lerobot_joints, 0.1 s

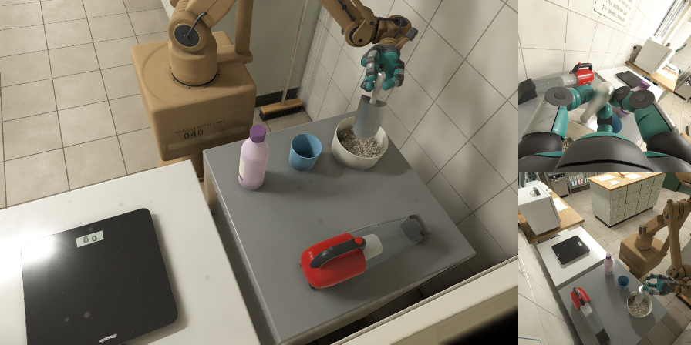R joints -61 38 130 -88 108 -169, 463 348 281, 68 -73 -4, -72 -67 -18, 19, tips 0 -27 119, 14 8 115, -14 8 115. Torso joints 69. Camera 949 -234 858, -47 29 -83, 38 92 10
{"j1.pos": -60.7, "j2.pos": 37.6, "j3.pos": 129.5, "j4.pos": -87.8, "j5.pos": 107.6, "j6.pos": -169.1, "grip.pos": 15, "thumb_x.pos": 0.0, "thumb_y.pos": -27.2, "thumb_z.pos": 118.9, "index_x.pos": 14.5, "index_y.pos": 8.4, "index_z.pos": 114.9, "middle_x.pos": -14.1, "middle_y.pos": 8.1, "middle_z.pos": 114.6, "t1.pos": 69.3}

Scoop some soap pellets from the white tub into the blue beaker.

{"j1.pos": -61.3, "j2.pos": 41.9, "j3.pos": 133.0, "j4.pos": -90.3, "j5.pos": 109.5, "j6.pos": -169.2, "grip.pos": 3, "thumb_x.pos": 0.0, "thumb_y.pos": -9.8, "thumb_z.pos": 107.5, "index_x.pos": 16.2, "index_y.pos": 0.4, "index_z.pos": 113.5, "middle_x.pos": -16.0, "middle_y.pos": 0.1, "middle_z.pos": 113.5, "t1.pos": 69.2}
